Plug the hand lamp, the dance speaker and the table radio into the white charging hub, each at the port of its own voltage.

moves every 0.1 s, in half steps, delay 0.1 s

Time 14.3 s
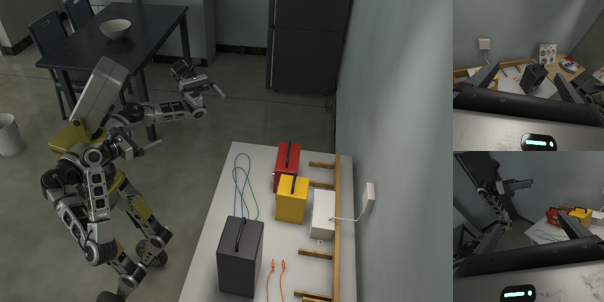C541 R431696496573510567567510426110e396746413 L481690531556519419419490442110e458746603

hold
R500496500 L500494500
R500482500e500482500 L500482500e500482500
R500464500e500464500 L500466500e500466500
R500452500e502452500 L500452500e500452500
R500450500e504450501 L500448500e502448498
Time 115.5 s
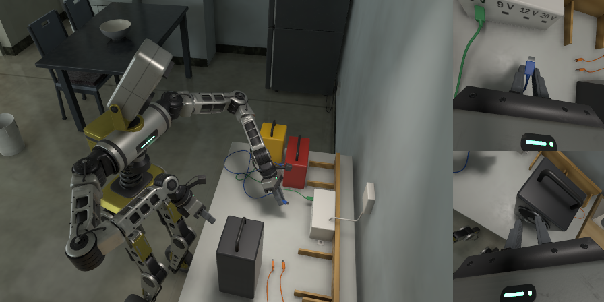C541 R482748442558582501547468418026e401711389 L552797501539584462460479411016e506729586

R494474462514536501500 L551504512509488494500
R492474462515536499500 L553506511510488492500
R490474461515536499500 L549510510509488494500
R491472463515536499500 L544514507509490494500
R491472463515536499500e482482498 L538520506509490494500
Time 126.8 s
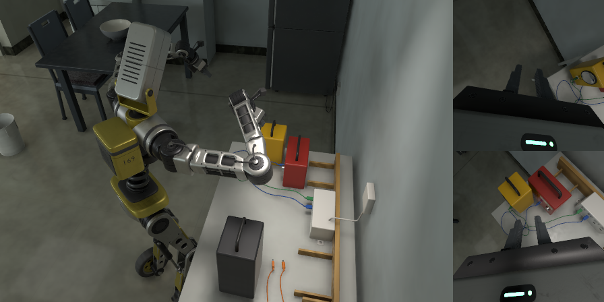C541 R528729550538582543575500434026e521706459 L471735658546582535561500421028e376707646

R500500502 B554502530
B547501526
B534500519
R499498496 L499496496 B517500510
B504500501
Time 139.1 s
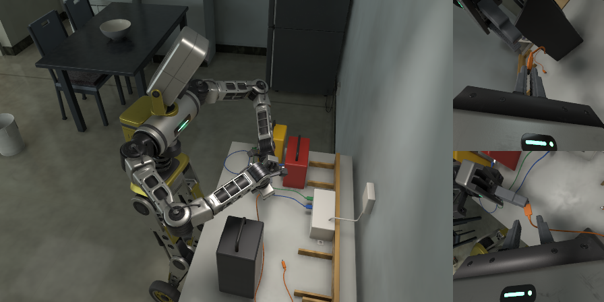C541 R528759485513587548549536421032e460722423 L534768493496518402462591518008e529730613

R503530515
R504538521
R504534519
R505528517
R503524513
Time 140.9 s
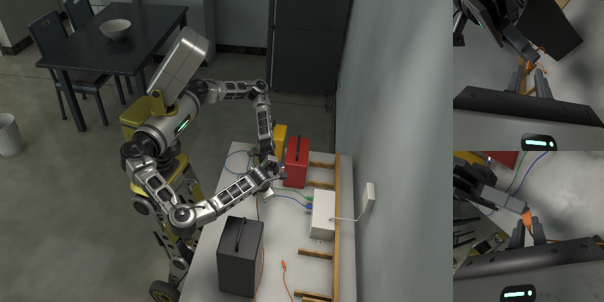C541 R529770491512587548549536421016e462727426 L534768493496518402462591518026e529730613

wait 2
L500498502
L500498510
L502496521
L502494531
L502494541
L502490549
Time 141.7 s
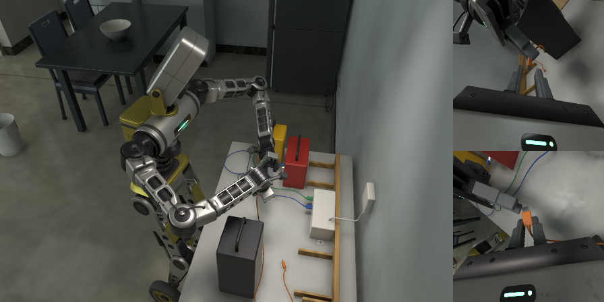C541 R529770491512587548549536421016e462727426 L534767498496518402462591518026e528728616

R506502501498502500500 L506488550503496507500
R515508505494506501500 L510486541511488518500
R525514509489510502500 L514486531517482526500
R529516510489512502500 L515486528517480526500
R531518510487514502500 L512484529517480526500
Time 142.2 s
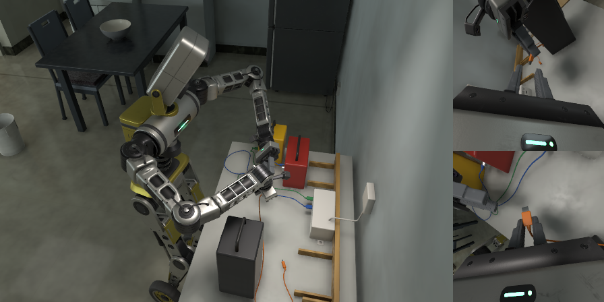C541 R532771492514589543545533417016e465727428 L536764509501525403450584521026e524719626

R532520513488516500500 L512484529517478528500
R532524513486516499500 L514482529515476528500
R530524512486514499500 L514484529515476528500
R530524512488514500500 L512482531513476525500
R530524514488516498500 L512482531513474525500
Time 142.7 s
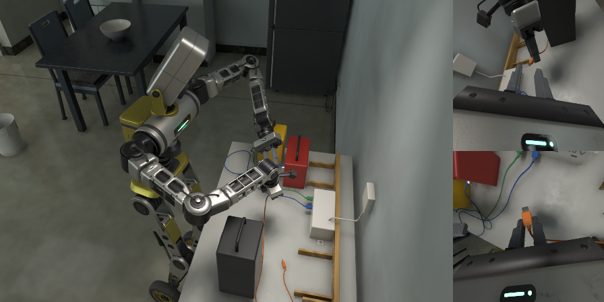C541 R541777495518594530533523409016e472726436 L540760517513540409427565519026e520709632

R530526514488516498500 L512482531513472525500
R532526515489516496500 L512480529511472525500
R534528513489516496500 L512480529512472523500
R534526513489516496500 L512480531510472522500
R538520512489514494500 L512478531508470522500
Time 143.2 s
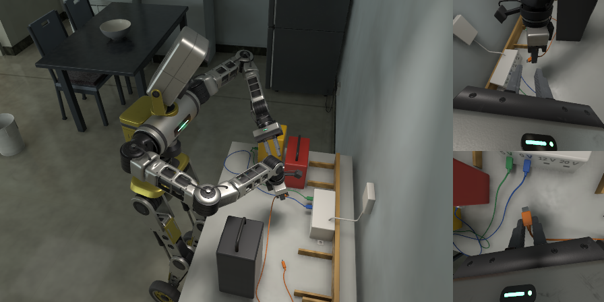C541 R550785499524596516518511402016e479726445 L544754526525556421410543502026e514706637

R543510509489514492500 L510478531508470522500
R546500503489516492500 L510478529508468522500
R547494497492516490500 L510478529508468520500
R545498491492516488500 L512476531506468520500
R540510484492514488500 L512474531504468519500
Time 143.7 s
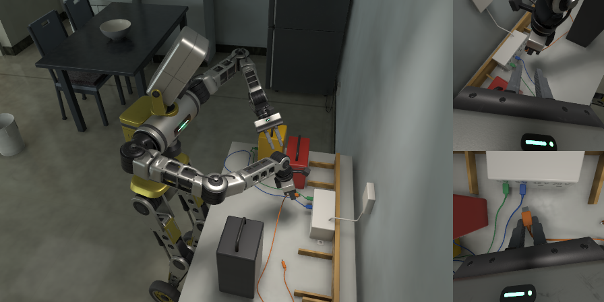C541 R562786500533594503505502400016e485726457 L546748534534567434406525477026e511705640

R532522484494514489500 L510474529505466517500
R521534486497514487500 L510474529505466517500
R515540489497514487500 L511472527505466517500
R511542488497514487500 L511470525503464515500
R508542489497514485500 L512468519502464513500
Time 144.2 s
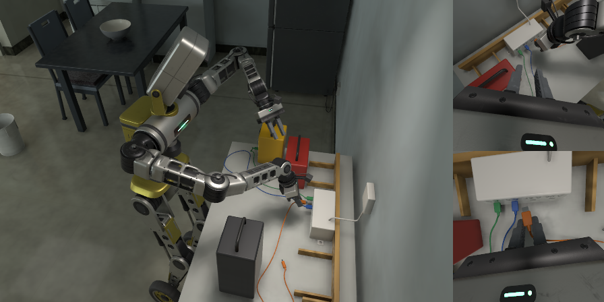C541 R568793496542591495493498400016e486729462 L549742541540575447413512452026e510703641

R508540491499514485500 L514468509502464513500
R507536493498512487500 L515478495502464513500
R507532493498512487500 L512492480502462513500
R505530495500508490500 L510510473500466510500
R505526495501504494500 L506528479499472506500
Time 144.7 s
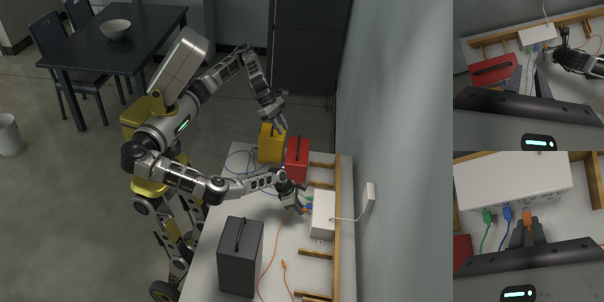C541 R571804494552584487479498402016e484735464 L553735541547581464436503423026e516696633

R505522497503502496500 L507520487499482504500e517486475
R504520499503500496500 L510490492497492504500e505482487
R502514498 L509474496498500502500
L504486499
hold
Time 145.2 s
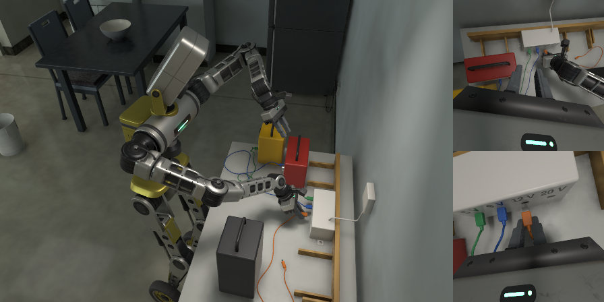C541 R572809493555583488478500402016e484739465 L555736538548582468445500417026e520691627

R500500500
hold
R504500499
R509500496
R511502494
R509500496
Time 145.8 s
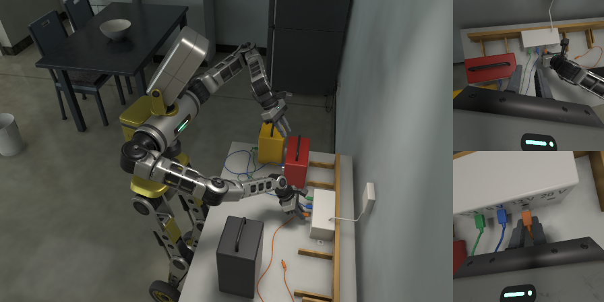C541 R573809493555583488478500402016e484739466 L555736538548582468445500417026e520691627

R508500500
R506500499
R509500498
R511498496
R513498497
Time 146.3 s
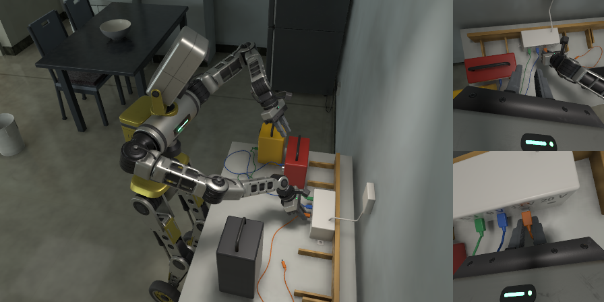C541 R574809492554583488478500402016e484739468 L555736538548582468445500417026e519691627

R515498497
R517496495
R519496496
R517496495
hold
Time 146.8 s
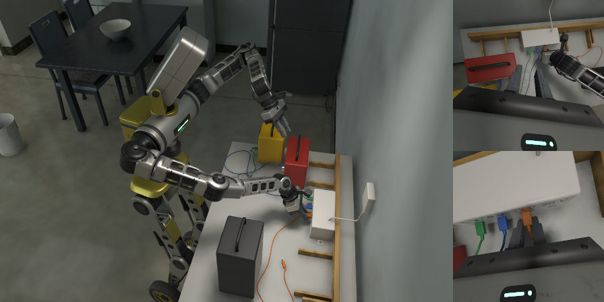C541 R576809492553584488478500402016e485739471 L555736538548582468445500417026e519691627

hold
hold
R509496498
R502498498
hold
R502498500
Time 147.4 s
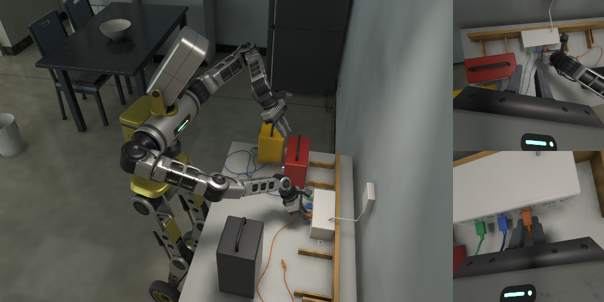C541 R576809492554583488478500402016e485739470 L555736538548582468445500417026e520691627

hold
hold
R500498500
R498498502
R496498501
hold
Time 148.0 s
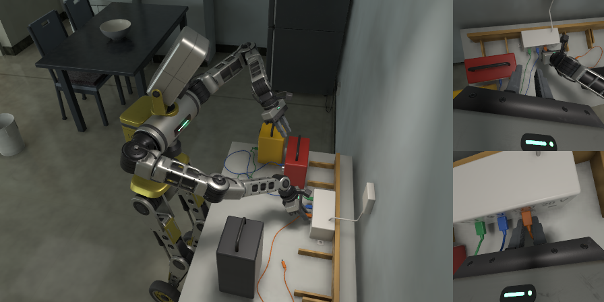C541 R576809492555583488478500402016e484739470 L555736538547582468445500417026e520691627

L498498500
hold
R500498500
hold
hold
hold
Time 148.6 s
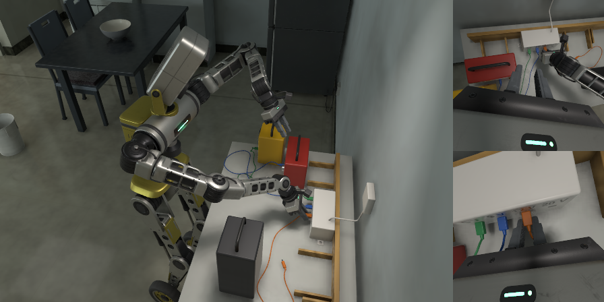C541 R576809492555583488478500402016e484739470 L555736538548582468445500417026e520691627

R498498500500500500512
hold
hold
R500502500
hold
R496496501
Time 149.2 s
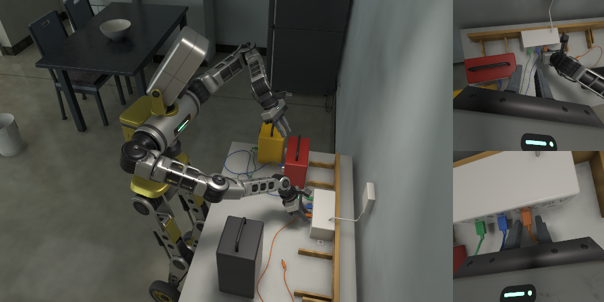C541 R576809492555583488478500402028e484739470 L555736538548582468445500417026e520691627

R491488502
R489480502
R489470504
R485462503
R481456502
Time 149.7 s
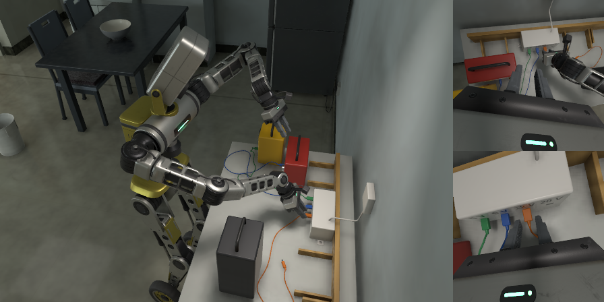C541 R574805492555583488478500402028e484737465 L555736538547582468445500417026e520691627

R479450494
R475444485500500498500
R469436473
R465426462
R463420452500502500500
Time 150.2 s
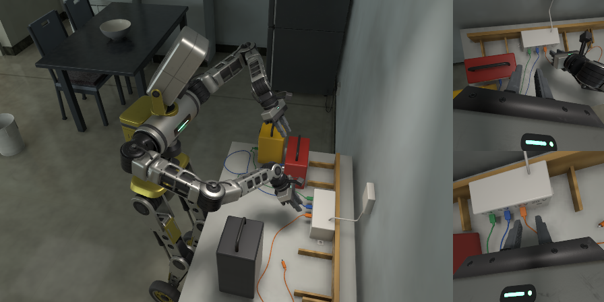C541 R566788489556582488478500402028e482729452 L555736538547582468445500417026e520691627

R460420447
R457422442
R453424439502500500500
R452428437502502500500e448456436
R450432435500502500500e445458442
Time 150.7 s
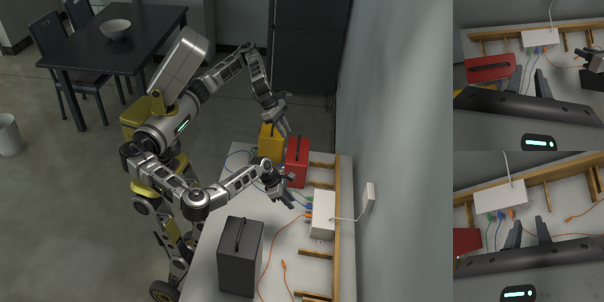C541 R554767474556582488477501403028e472718433 L555736538547582468444500417026e520691627

R449438430500502500500e438466442
R446442426e433470448 Le500498500
R447448422500502502500
R449450420500504502500
R453452421
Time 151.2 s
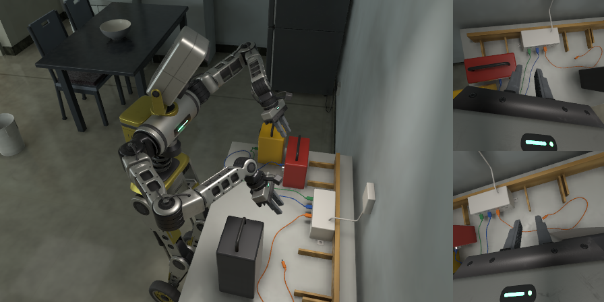C541 R540751454556582487475501403028e454709418 L555736538547582468445500417026e520691627

R454452425498504500500
R458456434
R464458446500502502500
R470466457500502502500
R478470467
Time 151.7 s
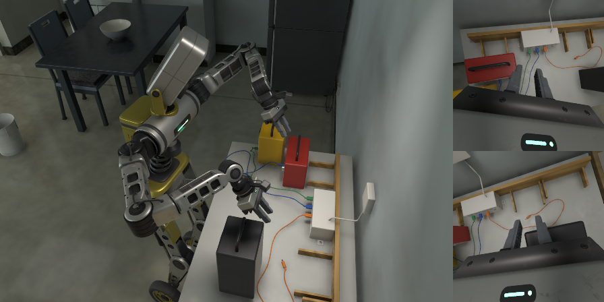C541 R529739436555582485473501404028e437705411 L555736538548582468445500417026e520691627

R486484481
R495494493
hold
hold
R500500500
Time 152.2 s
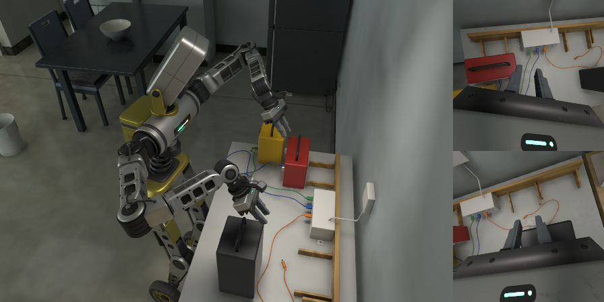C541 R526736433555582484472500404028e433705410 L555736538548582468445500417026e520691627

B500500495
B500500484
B500500470
R498500498 L498500498 B500500456
B500500445
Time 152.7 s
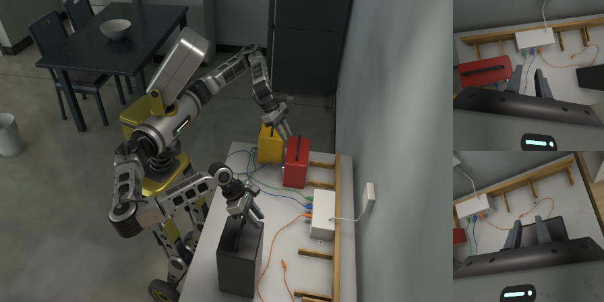C541 R520736427554582481466500406028e427704410 L555736531545582465439500420026e524691623

R498500498500502500500 L500500498 B500500437
R498500500 L500500498 B500500430
B500500426
B500500425
B500500427
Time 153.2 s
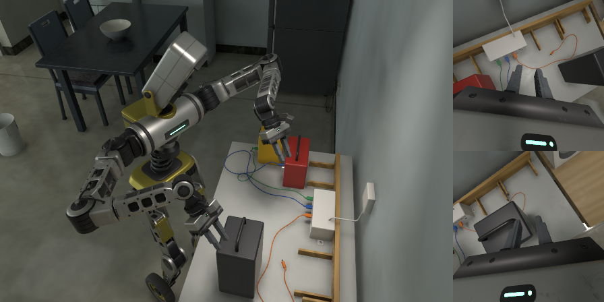C541 R489736408547582467443500418028e396704414 L549736499535582455421500438026e541691597

R500500500 L500500500 B500500431
B500500437
B500500446
R502500500 B500500458
L502500502 B500500471
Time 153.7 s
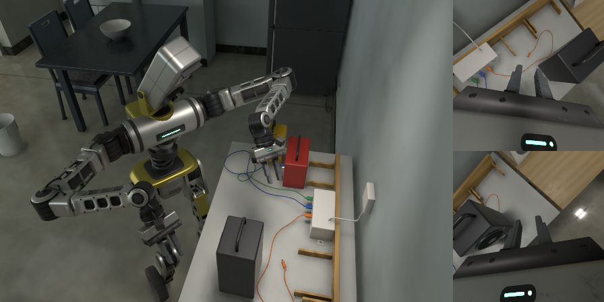C541 R456736397538582457425500433028e366705426 L536736471524582448409500458026e552691568

B500500484
R504500501 L502500502
L502500502
hold
R498500500500498500500
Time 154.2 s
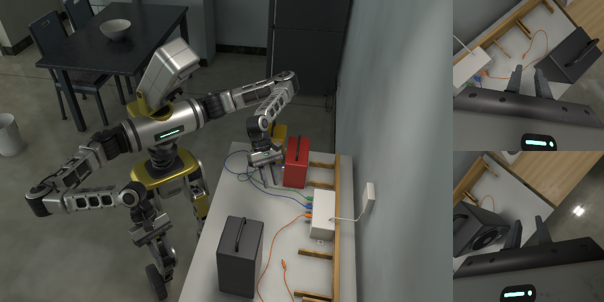C541 R451736396537582456423500436028e361704429 L534736468522582447408500462026e554691561

hold
R500500500500500500500
hold
hold
hold
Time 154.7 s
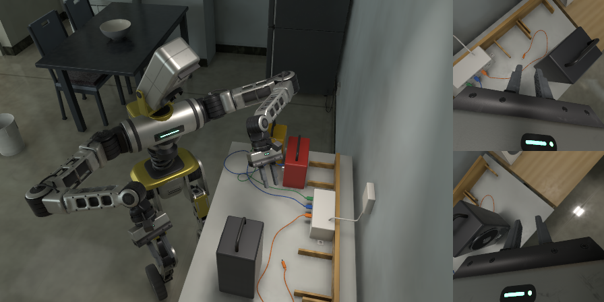C541 R451736396537582456423500436028e361705429 L534736468522582447408500462026e554691561

L513520488502500500500
L526544475505500503500
L531566468507502506500
L532578466507502506500
L524590470509504506500
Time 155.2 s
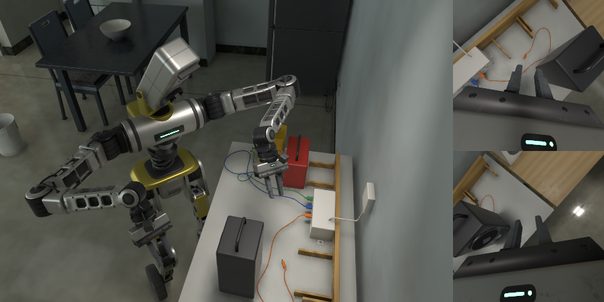C541 R451736396537582456423500436028e361705429 L538744463520584450407499462026e555693557

L518598473511504506500e503522456
L513600474513506509500e500518451
L514600472516508509500
L518598471518512510500
L521596470518514510500
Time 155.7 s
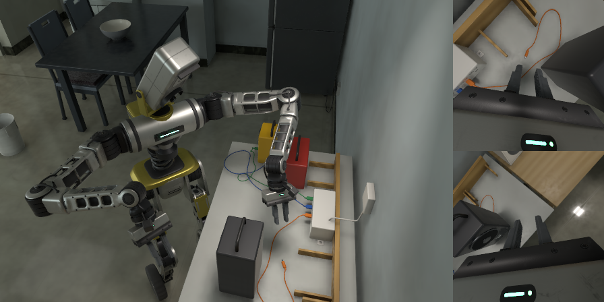C541 R451736396537582456423500436028e361704429 L544772454510592461405496468026e555700544

L521592470520514512500
L516588471522514513500
L509578477518514510500
L503568486517512508500
L500554492513508507500
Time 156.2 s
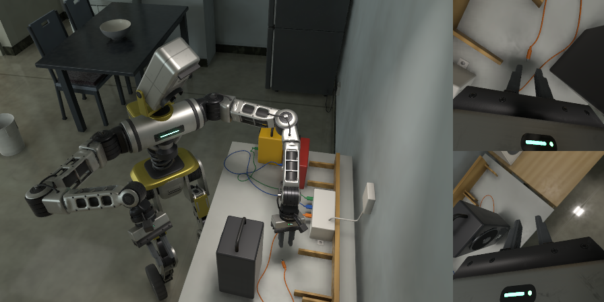C541 R451736396537582456423500436028e361704429 L548796447496598478403491479026e551712527

L497542493509506504500
L499522496
hold
L500500500
hold
L500504500
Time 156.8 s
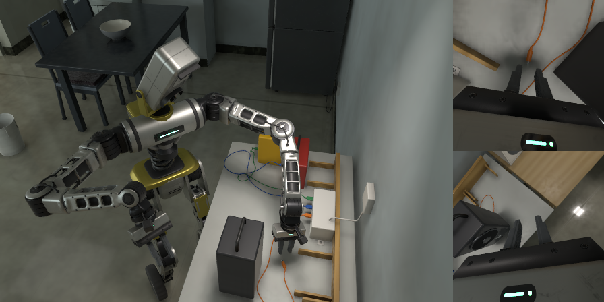C541 R451736396537582456423500436028e361704429 L547803446493598484402490482026e548719520

L498522500501500496500
L495540497502498490500
L493550494502498490500
L497548495502498492500
L498540498
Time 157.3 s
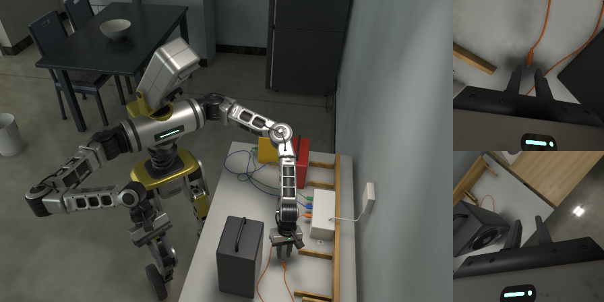C541 R451736396537582456423500436028e361704429 L546811446498599485402495481026e546722517

L499530496
hold
L500504498
hold
hold
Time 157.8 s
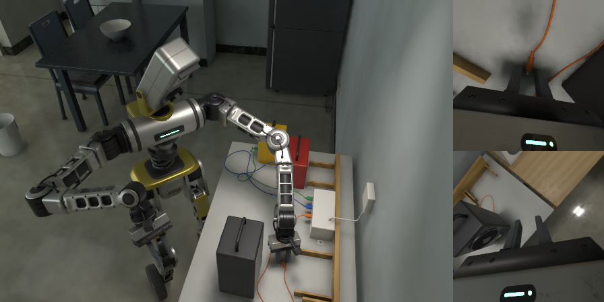C541 R451736396537582456423500436028e361704429 L546817445499599486402497481026e543726515

L500500500500500500474
hold
hold
hold
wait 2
R500500500500500500504 L500492500
